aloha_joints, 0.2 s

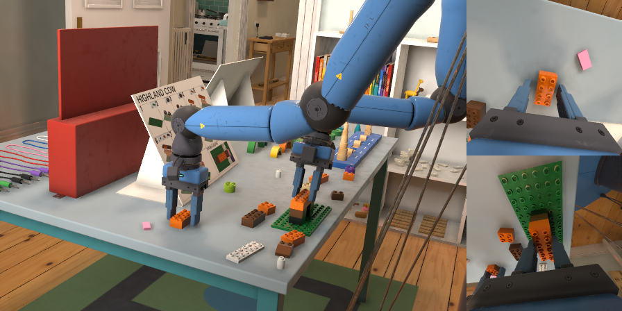R joints -33 -11 104 18 -83 -60, 317 15 66, -1 35 -94, -100 -4 0, 31. L joints -1 19 62 0 -81 -85, 541 203 18, 0 0 -100, 100 6 0, 52. Torso joints 733. Base. Camera -66 1207 520, 42 -86 -29, -89 -46 7
[-0.026, 0.335, 1.077, 0.000, -1.411, -1.488, 0.55, -0.568, -0.193, 1.819, 0.307, -1.445, -1.054, 0.33, 0.733, 0.000, 0.000, 0.000]

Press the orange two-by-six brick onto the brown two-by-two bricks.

[-0.025, 0.338, 1.074, 0.001, -1.412, -1.489, 0.55, -0.573, -0.189, 1.792, 0.304, -1.429, -1.054, 0.00, 0.732, 0.000, 0.000, 0.000]
